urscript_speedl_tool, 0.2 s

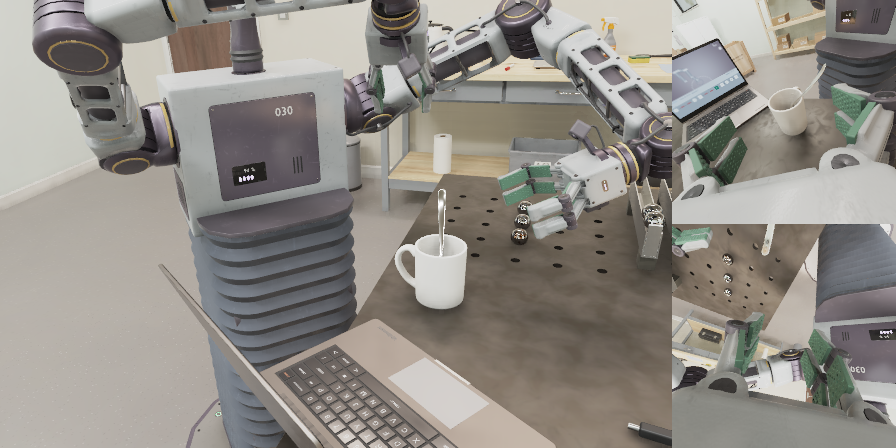R 94 177 859, 12 81 58, -98 0 20, 60. L 255 337 763, -94 34 -6, -7 0 100, 112. Camera 1437, -2 42 91, 100 6 0

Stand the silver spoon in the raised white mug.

halt
